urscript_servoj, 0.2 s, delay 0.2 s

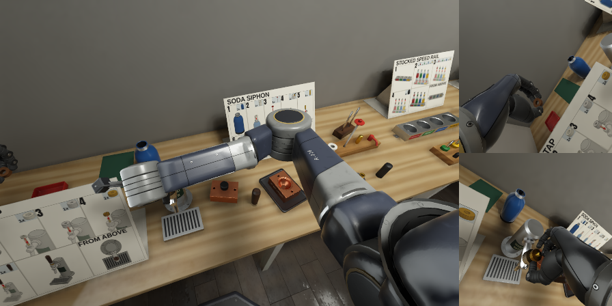R joints 1 78 -92 95 42 -99 104, 451 52 218, 0 0 -100, 98 -22 0, 20, tips 17 22 106, 17 71 108, 6 43 74, -10 40 66, -22 38 59. L joints 68 55 -38 109 59 -89 -19, 493 364 377, 32 12 -94, -89 39 -25, 14, tips 15 -31 124, 23 -61 125, 6 -60 125, -10 -43 56, -22 -42 51. Torso joints 668. Base. Head -17 49. Camera 109 -20 726, 63 -20 -75, -30 -95 0
servoj([0.0241, 1.3563, -1.6006, 1.6541, 0.7266, -1.7336, 1.8069]) # right
rq_move(202) # right
set_thumb([0.017, 0.022, 0.106]) # right
set_index([0.017, 0.071, 0.108]) # right
set_middle([0.006, 0.043, 0.074]) # right
set_ring([-0.010, 0.040, 0.066]) # right
set_little([-0.022, 0.038, 0.059]) # right
servoj([1.1817, 0.9612, -0.6698, 1.9053, 1.0291, -1.5616, -0.3234]) # left
rq_move(217) # left
set_thumb([0.015, -0.031, 0.124]) # left
set_index([0.023, -0.061, 0.125]) # left
set_middle([0.006, -0.060, 0.125]) # left
set_ring([-0.010, -0.043, 0.056]) # left
set_little([-0.022, -0.042, 0.051]) # left
set_torso([0.668])
set_base([0.000, 0.000, 0.0000])
set_head([-0.3018, 0.8494])

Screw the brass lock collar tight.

servoj([0.3211, 1.4166, -1.6782, 1.7858, 0.8478, -1.1257, 1.0280]) # right
rq_move(201) # right
set_thumb([0.017, 0.022, 0.107]) # right
set_index([0.016, 0.071, 0.108]) # right
set_little([-0.021, 0.039, 0.058]) # right
servoj([1.1823, 0.9625, -0.6684, 1.9030, 1.0310, -1.5618, -0.3251]) # left
rq_move(254) # left
set_thumb([0.015, -0.041, 0.121]) # left
set_index([0.022, -0.055, 0.124]) # left
set_middle([0.006, -0.055, 0.124]) # left
set_ring([-0.011, -0.043, 0.055]) # left
set_little([-0.021, -0.041, 0.052]) # left
set_head([-0.2994, 0.8483])
